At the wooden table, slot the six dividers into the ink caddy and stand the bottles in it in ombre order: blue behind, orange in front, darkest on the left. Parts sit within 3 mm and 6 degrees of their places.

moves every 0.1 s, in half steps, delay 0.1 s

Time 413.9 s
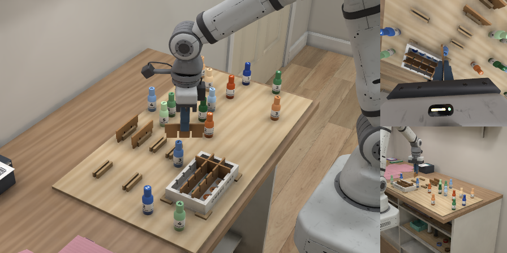C535 R509691516500600500504500600003e588584503

R537500456500538500500
R537500456500538498500
R533506459500538498500
R528514467500538500500
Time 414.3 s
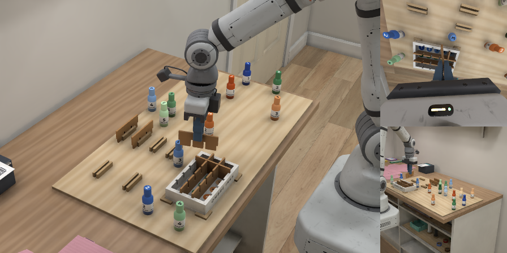C535 R517691506500600500532500595003e594582500

R523524474500536500500
R516532480498530500500
R509536489498518500500
R505536494
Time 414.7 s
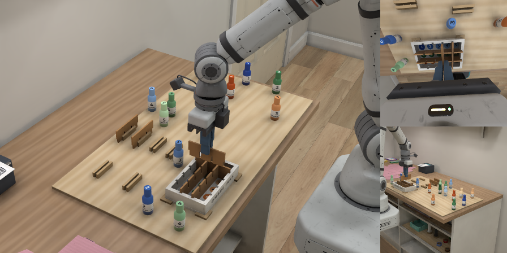C535 R520698502500600500551500586003e594583499

R502522498
hold
hold
hold
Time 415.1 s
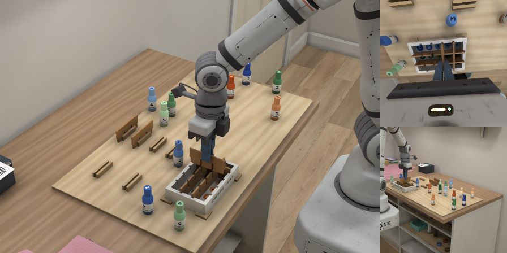C535 R521701502500600500552500586003e592583499

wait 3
R500502500
R500508500
R500514498502500500500
R500520498502500502500
